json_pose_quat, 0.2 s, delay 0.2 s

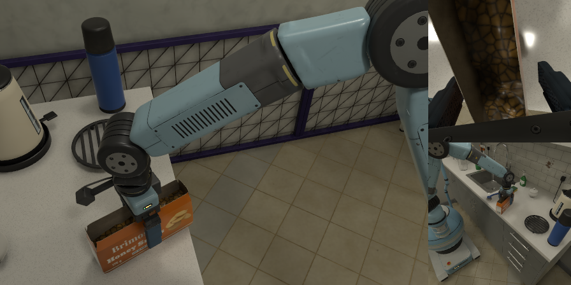R 491 524 66, 0 0 -100, 94 33 0, 94. Camera 11 516 761, 68 -20 -71, -27 -96 1
{"arm": {"position": [0.491, 0.524, 0.066], "rotation": [0.001, -0.578, -0.816, 0.001], "gripper": 0.094}}

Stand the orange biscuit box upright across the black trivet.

{"arm": {"position": [0.491, 0.524, 0.058], "rotation": [0.001, -0.577, -0.816, 0.001]}}
